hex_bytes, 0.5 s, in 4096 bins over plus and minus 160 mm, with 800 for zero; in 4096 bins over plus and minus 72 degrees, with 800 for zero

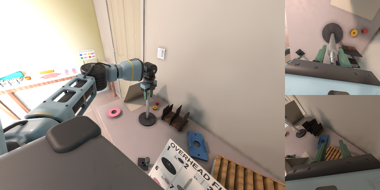R 505 332 109, 1 56 83, 100 0 -1, 42. L 43 409 561, 0 100 0, 76 0 65, 40. Base. Head 36 35. Camera 654, 0 58 82, 100 0 0

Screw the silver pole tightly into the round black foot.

8008008008008008009F28008008008007FC2E9A21800800800800800
